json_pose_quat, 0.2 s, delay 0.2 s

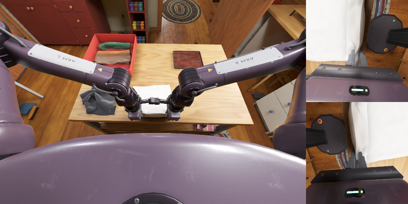R 315 -79 46, 6 14 -99, 100 0 7, 10. L 316 68 46, 7 -14 -99, -100 0 -7, 13. Base. Head 0 63. Camera 97 0 604, 46 0 -89, 0 -100 0
{"right": {"position": [0.315, -0.079, 0.046], "rotation": [0.027, -0.702, -0.708, -0.073], "gripper": 0.010}, "left": {"position": [0.316, 0.068, 0.046], "rotation": [0.027, 0.703, -0.707, 0.075], "gripper": 0.013}, "base": [0.000, 0.000, 0.000], "head": [-0.001, 1.100]}

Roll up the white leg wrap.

{"right": {"position": [0.328, -0.078, 0.064], "rotation": [0.097, -0.706, -0.701, -0.004], "gripper": 0.008}, "left": {"position": [0.329, 0.070, 0.065], "rotation": [0.098, 0.707, -0.700, 0.004], "gripper": 0.010}, "head": [0.000, 1.099]}
